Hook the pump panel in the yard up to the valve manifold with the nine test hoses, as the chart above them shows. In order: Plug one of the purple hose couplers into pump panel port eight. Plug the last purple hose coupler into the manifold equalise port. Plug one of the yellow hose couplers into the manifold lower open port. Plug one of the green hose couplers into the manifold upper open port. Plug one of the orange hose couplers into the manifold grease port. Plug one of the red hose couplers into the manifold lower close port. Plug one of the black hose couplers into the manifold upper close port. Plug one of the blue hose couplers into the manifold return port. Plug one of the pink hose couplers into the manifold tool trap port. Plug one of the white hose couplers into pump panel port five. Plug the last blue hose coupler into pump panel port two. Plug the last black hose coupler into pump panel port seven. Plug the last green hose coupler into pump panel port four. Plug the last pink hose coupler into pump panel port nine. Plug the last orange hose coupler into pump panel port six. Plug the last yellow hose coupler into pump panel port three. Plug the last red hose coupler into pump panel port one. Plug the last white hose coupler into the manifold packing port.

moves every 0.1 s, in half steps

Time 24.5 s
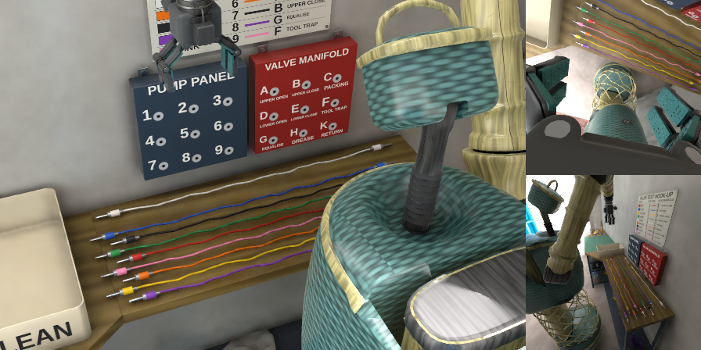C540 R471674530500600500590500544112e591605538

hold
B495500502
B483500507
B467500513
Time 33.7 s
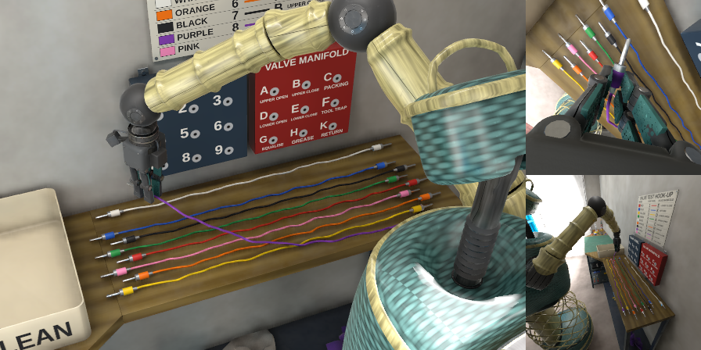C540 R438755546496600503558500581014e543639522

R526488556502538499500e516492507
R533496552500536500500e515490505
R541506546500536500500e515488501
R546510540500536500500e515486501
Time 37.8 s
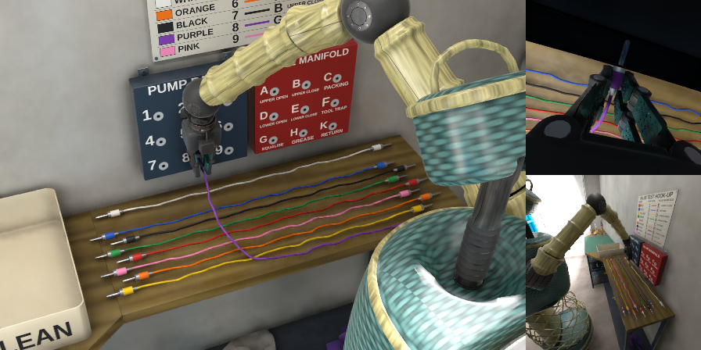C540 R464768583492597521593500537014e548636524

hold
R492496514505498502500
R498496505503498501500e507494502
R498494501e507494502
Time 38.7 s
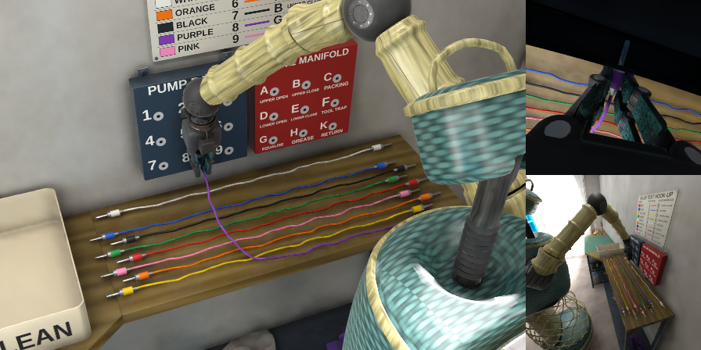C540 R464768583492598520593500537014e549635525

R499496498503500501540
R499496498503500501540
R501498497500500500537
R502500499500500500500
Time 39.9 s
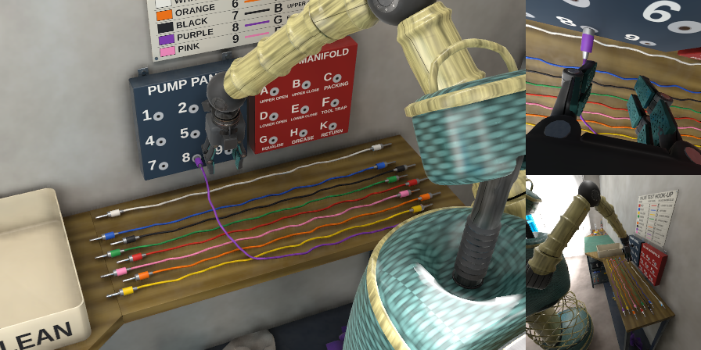C540 R481761578494598521596500527056e557624518

R597490491495534498500
R595494491495536498500e533466479
R595498491495538498500e532472483
R595502491496538500500e530474482
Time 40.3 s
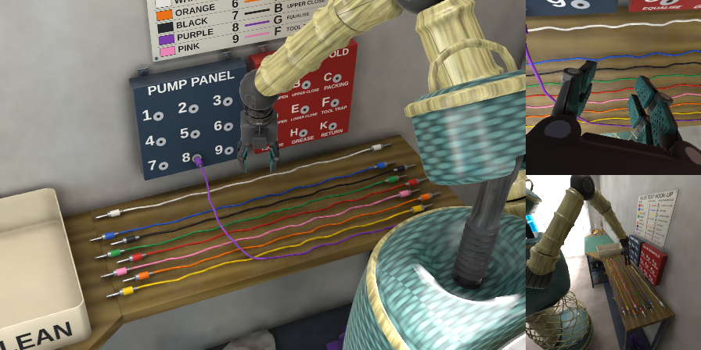C540 R502760576499598519600500500056e565616513

R596504493496536500500e528476483
R595502491496536500500e527478486
R595504491495536498500e528480489
R594508494496536500500
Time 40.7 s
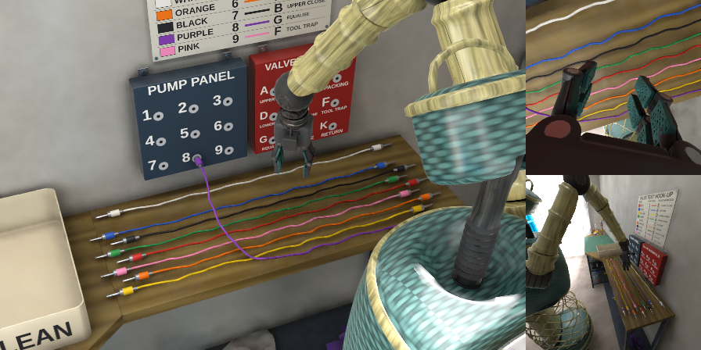C540 R523761574504599515596500474056e571611510

R594510494496536500500
R594510494496536500500
R593512492496538500500
R593512492496536501500
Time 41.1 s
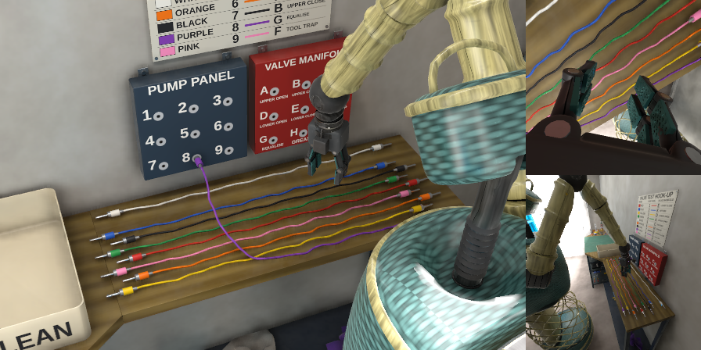C540 R543764573506599510586500448056e578608509

R593514492496536501500
R593516492496536501500e533494509
R591518493498536501500e533496513
R591520493498536501500e531498514
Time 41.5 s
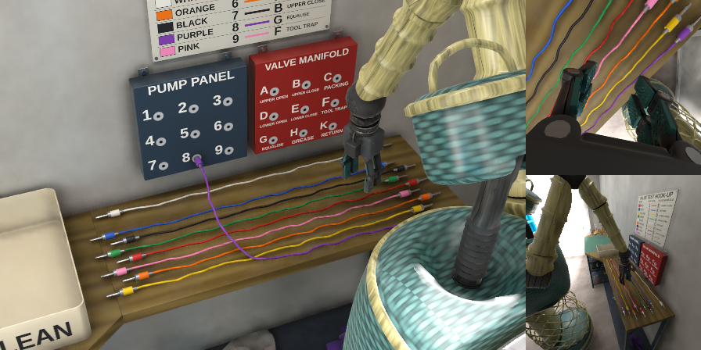C540 R563767571506600506568500427056e585607511

R591522491496536501500
R591524491496536501500
R591528493499534503500
R591534491499530503500
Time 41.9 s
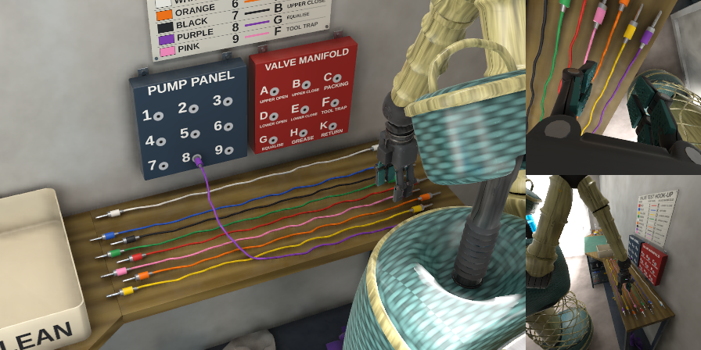C540 R583773570505600503547500412056e594607516

R586540490498524501500
R576546492500514500500
R556546496500506500500
R535544495
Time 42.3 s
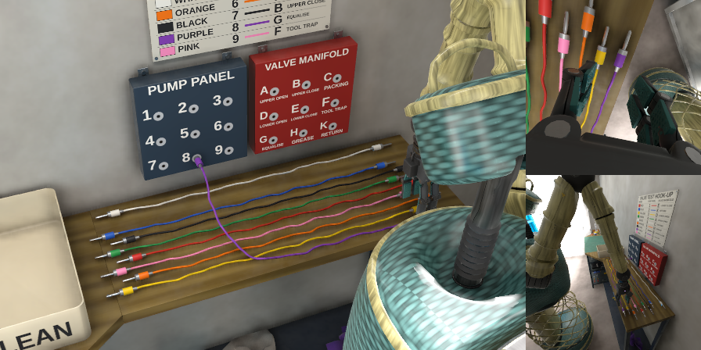C540 R598783568504600502538500408056e602611525

R516532498
R504514499
hold
hold
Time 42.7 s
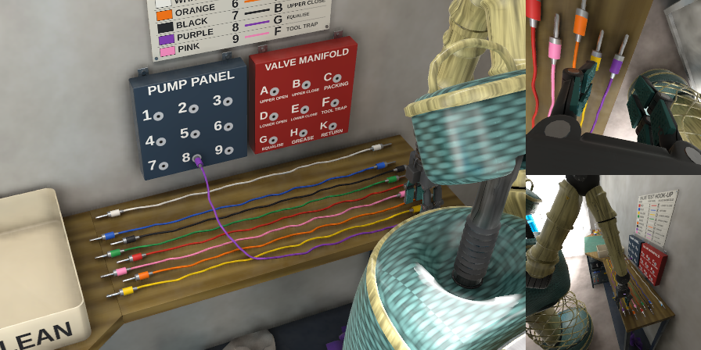C540 R600786568504600502539500408056e602614529

hold
R500512500499502498472
R500524500499504498500
R501530502500504500500
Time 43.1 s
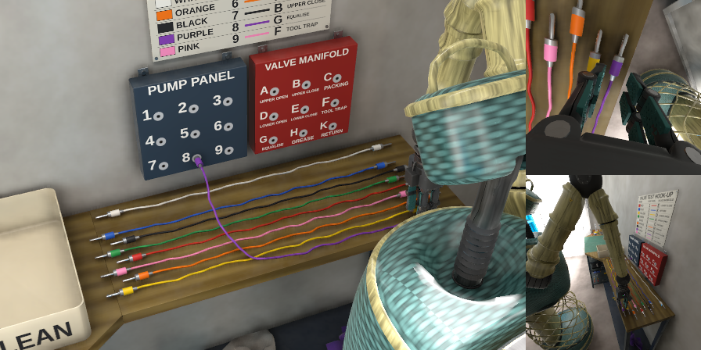C540 R600790568505600501537499407027e600616531

R501530502
R502526499502502499500
R501522497
R499516498500500500500
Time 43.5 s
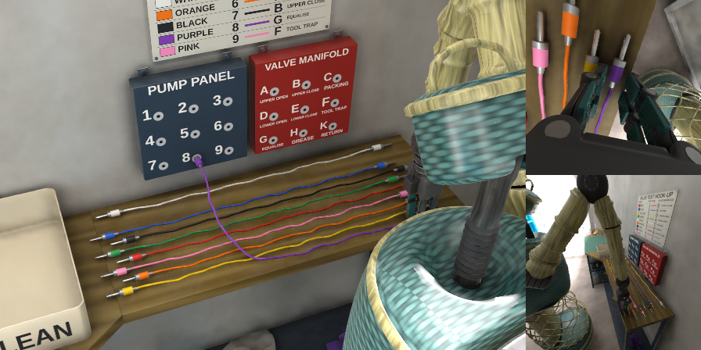C540 R600795568506600502536500407028e597621536

R500512500
hold
hold
hold
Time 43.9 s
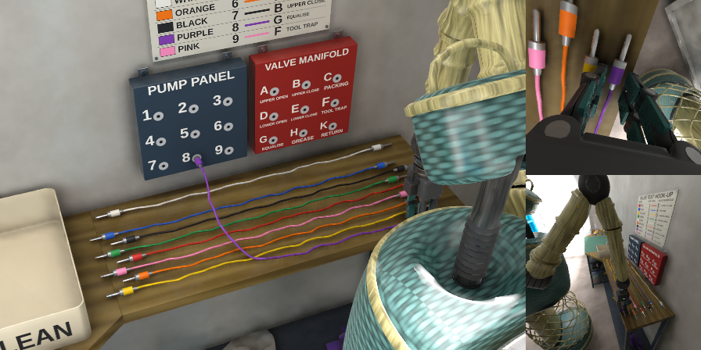C540 R600796568505600502536500407028e598622537

hold
R500502500
R500504500
hold
hold
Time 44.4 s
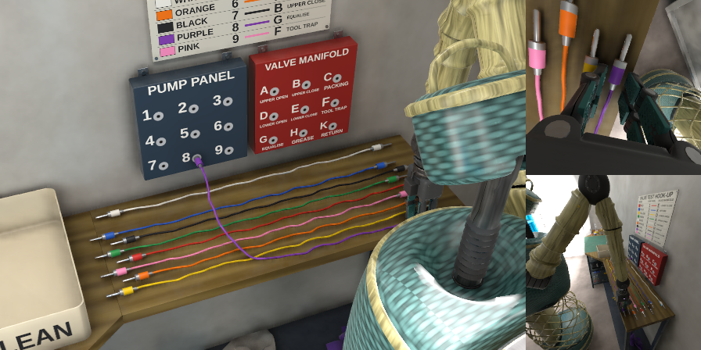C540 R600796568505600502536500407028e598622537

hold
R500502500
R500500500
hold
hold
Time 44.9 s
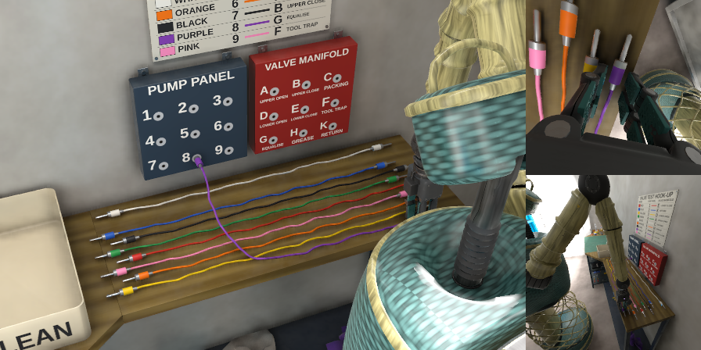C540 R600796568505600502536500407028e598622537

R499500498500500500472
hold
hold
R500500500
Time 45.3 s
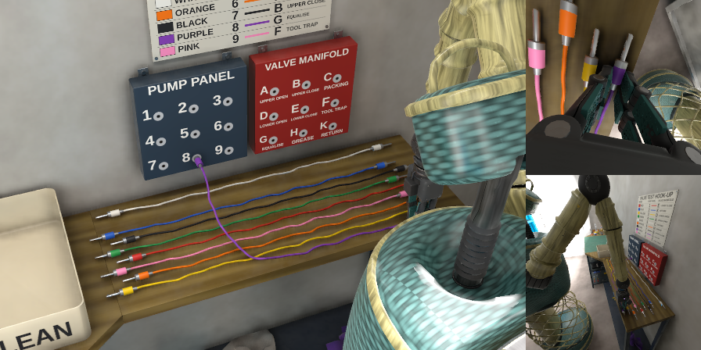C540 R600796568505600502536500407014e598622537

hold
hold
R497478503
R493452509500498500500
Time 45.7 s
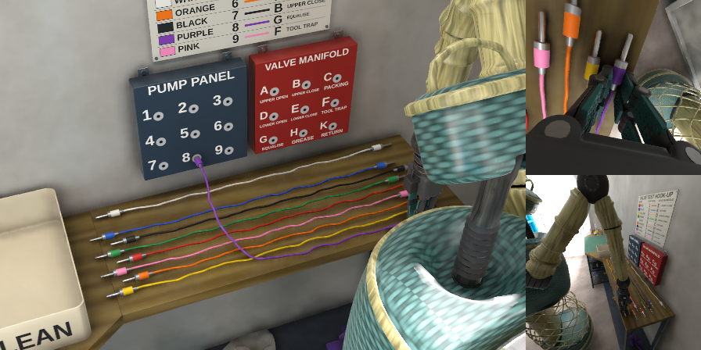C540 R600793569505600502536500407014e599621536

R487432522500490500500e520456452
R479424536500480500500e526458451
R477428545500470500500e529464459
R477438545500464500500e532474471
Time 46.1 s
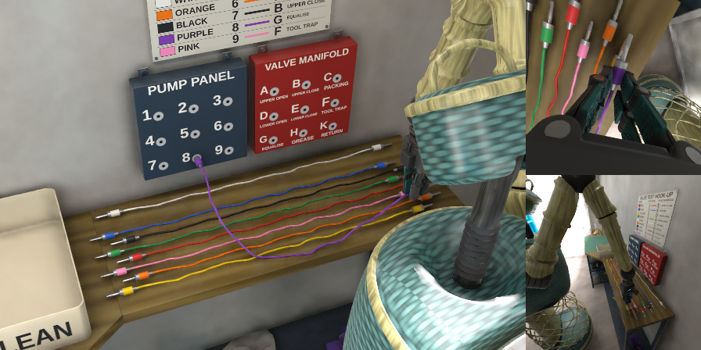C540 R595778577504600503552500414014e603612526

R473444547500464500500e535482480
R470446546500464500500e535488486
R467448547500462500500e533492492
R463452549500462500500e532496499
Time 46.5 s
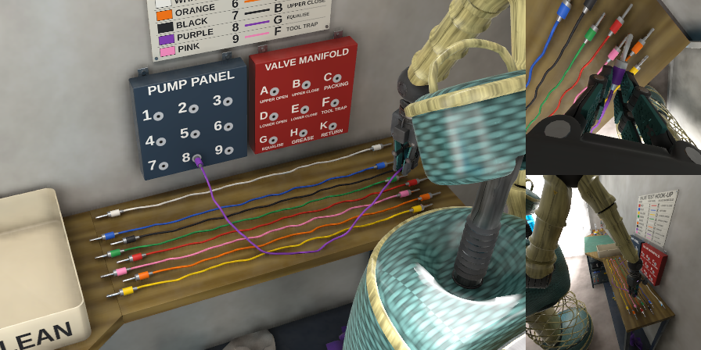C540 R589766587504600504574500432014e611609523

R458454546500462500500
R453458546500462500500
R447464542500462500500
R442468537501462502500
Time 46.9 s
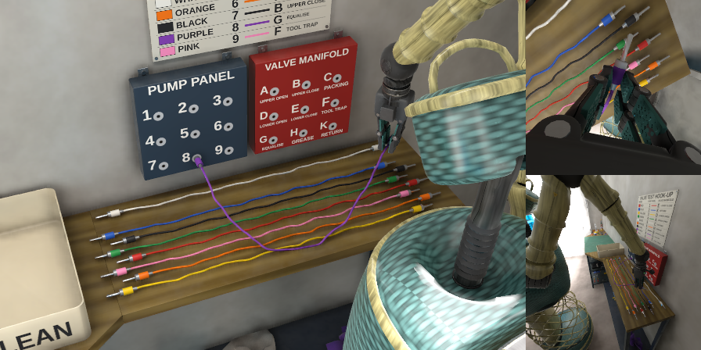C540 R578758596503600504590499456014e615609524

R434474530501462502500
R429480523501462502500e502514521
R426488513500462500500e494516524
R424496503500462500500e489518521
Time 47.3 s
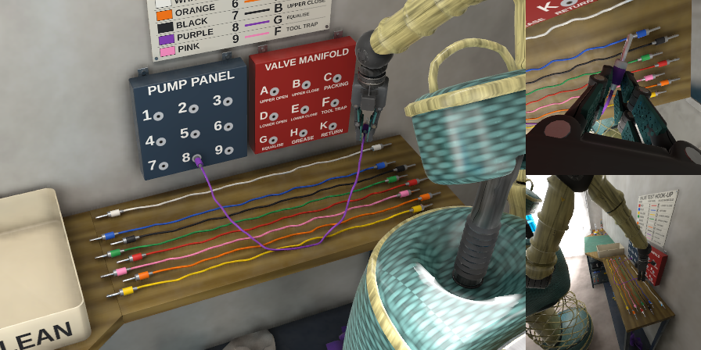C540 R563754601502600505599499483014e615612528

R423504495501462502500e483518522
R423508489501464502500e480516521
R424512482501462502500e478518521
R427516479500462500500e476520520
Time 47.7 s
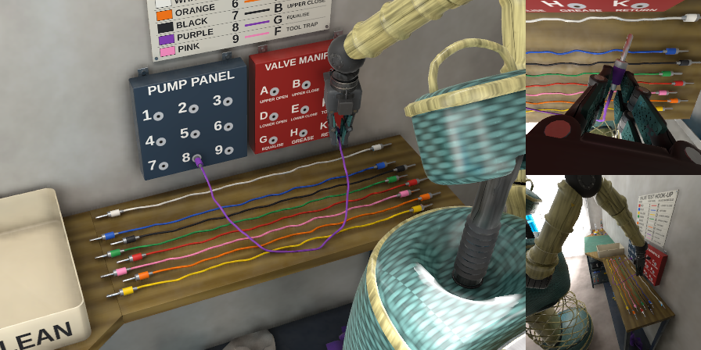C540 R547756598500600505599499512014e610616533

R429520476500462500500
R425522473501464502500
R419528469499472503500
R416530466498482501500
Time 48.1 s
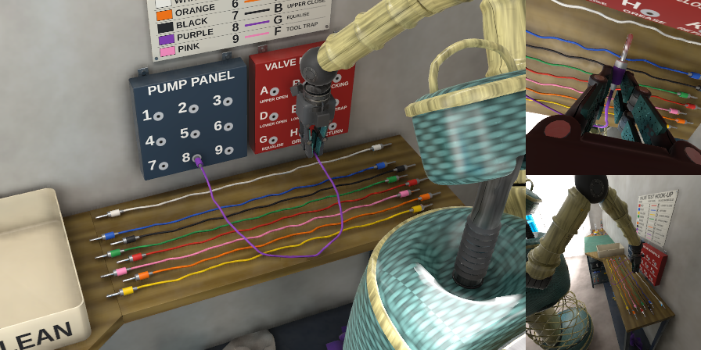C540 R530762592499600505594500535014e602620536

R422530470500490500500
R434526478e449520507
R455516494e470518511
R472510506e481516512
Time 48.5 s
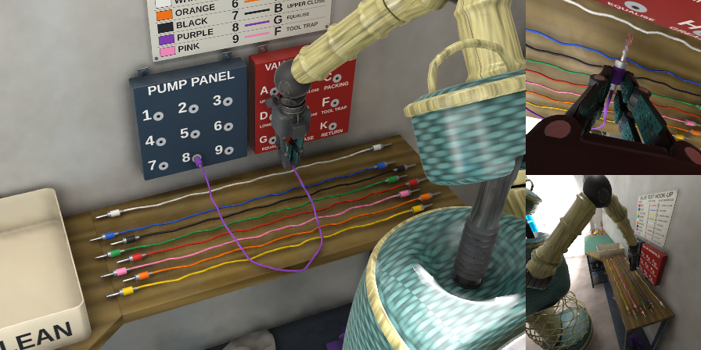C540 R518767589499600505593499537014e590625538

R487504509e492510507
hold
hold
R501500497
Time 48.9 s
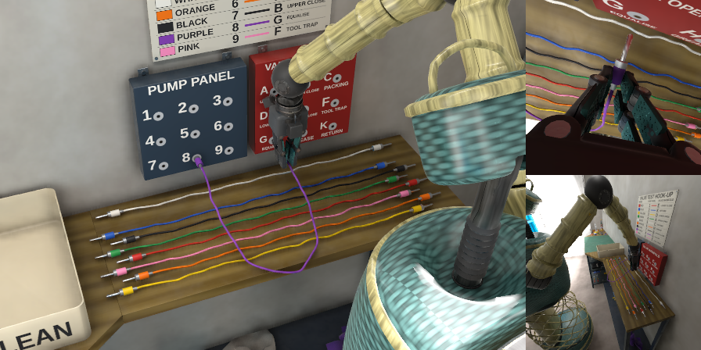C540 R516767590498600505593500537014e589626539

R500500500
R496500506
R494500513
R495500515
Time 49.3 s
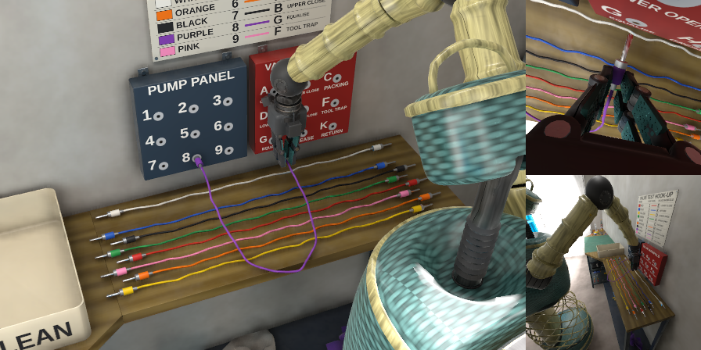C540 R516767592498600505593500537014e589627539

R496498517
R493498516
R492498514
R492500514
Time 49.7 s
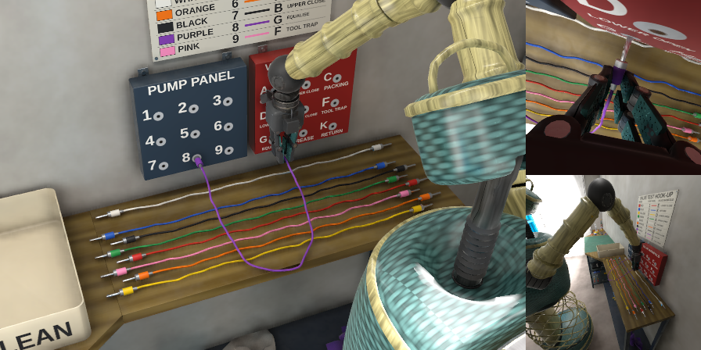C540 R514767595499600505593500537014e588628541

R493500516
R495500515508500503500
R494502513513500506500
R492500518521500509500
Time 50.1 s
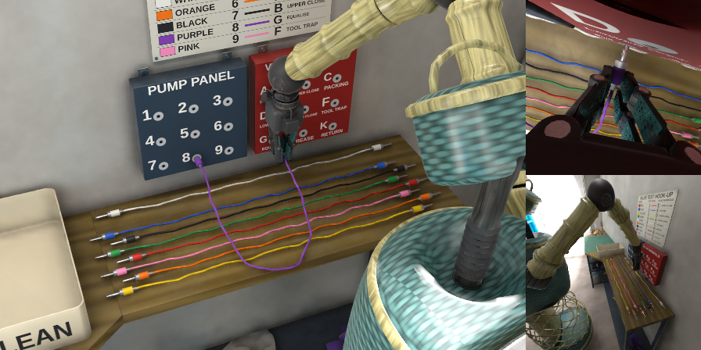C540 R514768597497599509593500537014e587629541

R489500526528500511500
R486500535525500510500
R484498536518500508500
R483498539514498508500
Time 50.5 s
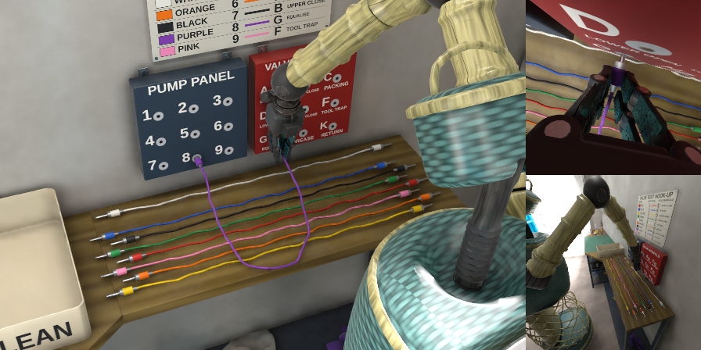C540 R513768600492598520593500537014e581626535

R483498541
R487498528508500503500
R490498523
R492498514505500502500
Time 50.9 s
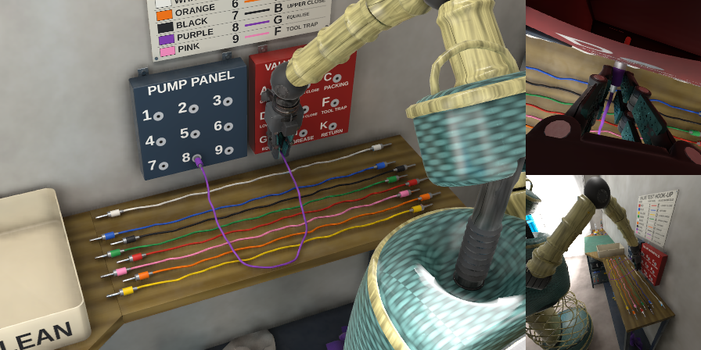C540 R512768601492597521593500537014e581626536

R498496505503500501500
R498496501
R499496498501500502500
hold
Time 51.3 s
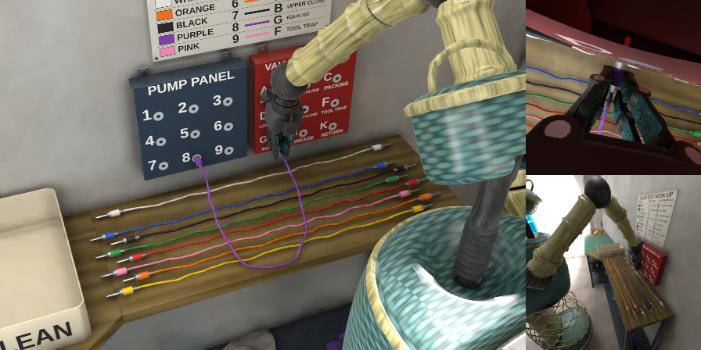C540 R512768601492597521593500537014e581625535

hold
R499496498502500499540
R499496498502500499540
R499496498500500500540
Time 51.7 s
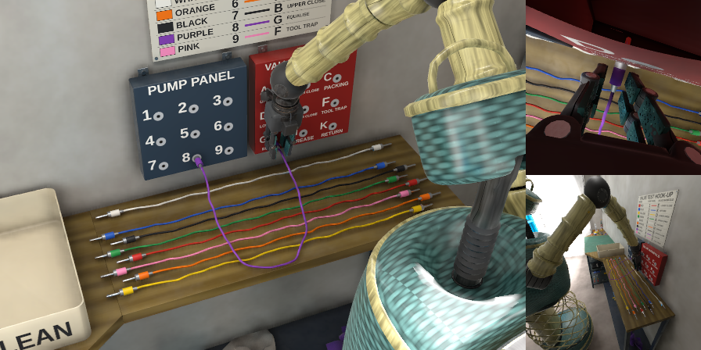C540 R512768601492597521593500537040e581625535

R502500499500500500528
hold
hold
R501496497
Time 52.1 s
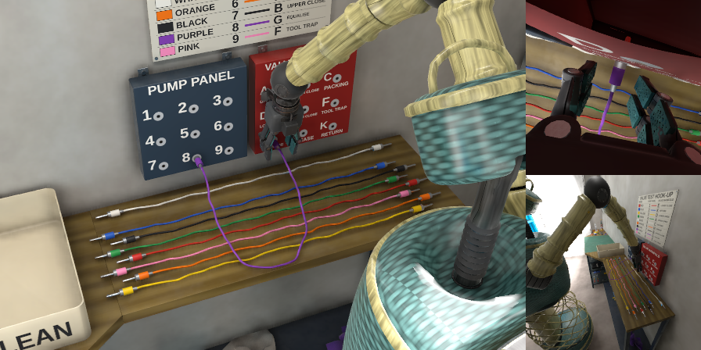C540 R512768601492597521593500537056e581625535

R511484489
R524470480500504500500e530472482
R545464472498514501500e532464471
R559470471497524499500e524460463
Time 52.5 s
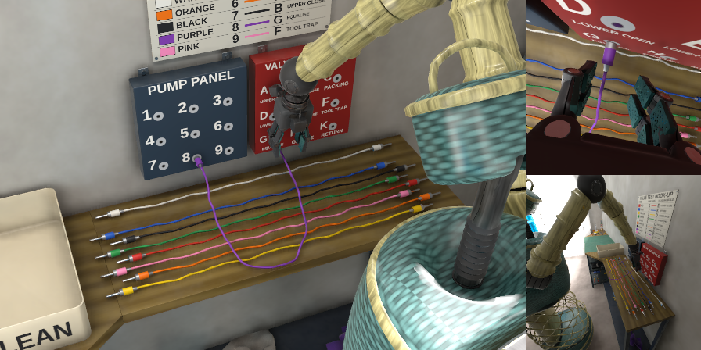C540 R519762597493598521595500530056e585620531

R563480476497532499500e514466463
R562490478496536500500e509472467
R563496480495536498500
R564498482495536498500
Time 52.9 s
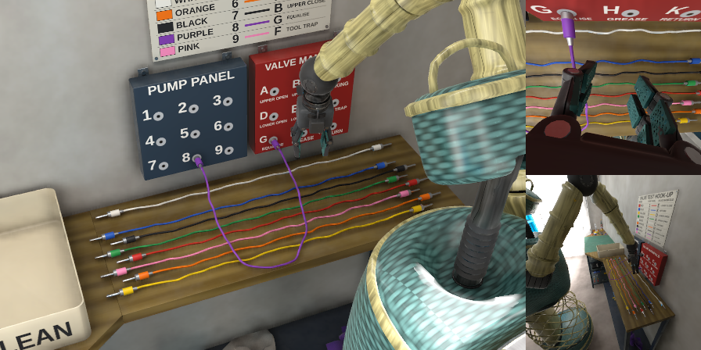C540 R533760592499598519600500505056e588613523

R562500483496536500500
R562504483496536500500
R563506485496536500500
R561506485496536500500
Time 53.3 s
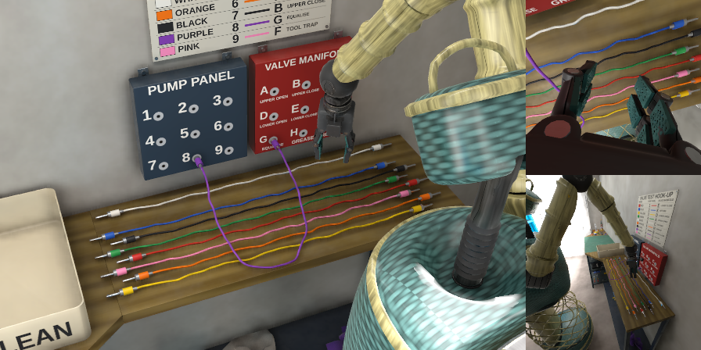C540 R547761588503599516597501478056e589610519

R562508483496536500500
R562510483496536500500
R560512483496536501500e512494498
R561512485496536501500e515496499
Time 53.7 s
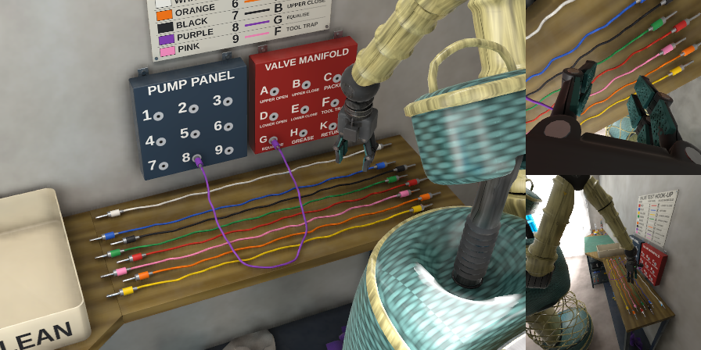C540 R560763585506599512588501452056e591608517

R563514485496536501500e511498500
R560516483496536501500e510500503
R557520482496536501500e510502505
R558522484496536501500e509504507
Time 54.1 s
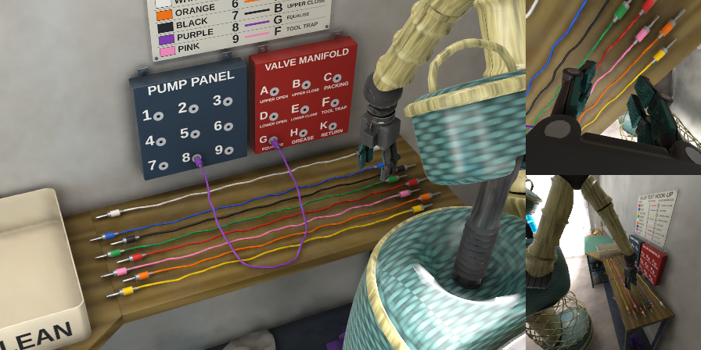C540 R573767581506600507571500430056e594608517

R558524484496536501500e511504511
R556524483497536503500
R554528484499536503500
R554534484499536503500
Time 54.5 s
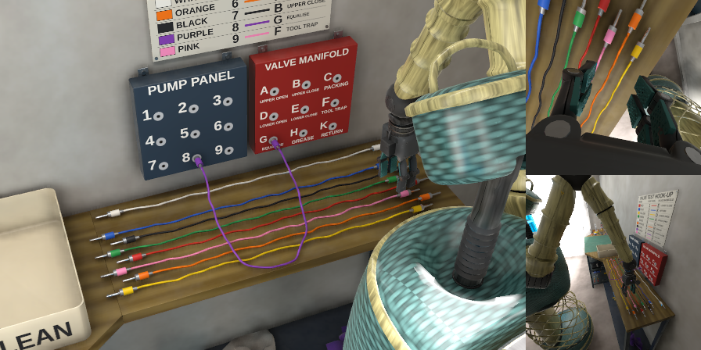C540 R585773578506600504550501413056e597609520

R554544486498530501500
R553552486498520501500
R537552490498510501500
R519544493500504500500
